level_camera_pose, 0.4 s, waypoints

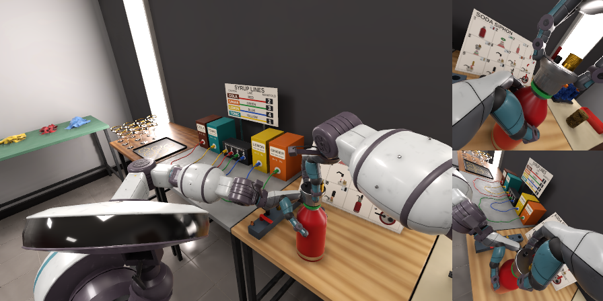R 213 452 626, -2 100 1, 11 -1 99, 65, tips 20 12 153, 30 98 155, 5 98 154. L 219 590 621, 57 49 -66, -76 0 -65, 84, tips 21 -6 153, 30 -109 155, 5 -112 155. Base. Camera 1577, -5 43 90, 99 11 0
R553613407498600501511499599065t500500500i500500500m500500500 L555647405557549434424500435084t500500500i500500500m500500500 B500500500

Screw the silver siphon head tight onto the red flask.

R554613407499600502576500565051t505532496i499480496m501489498 L555648405557549434424499435069t502469498i499520499m500513499
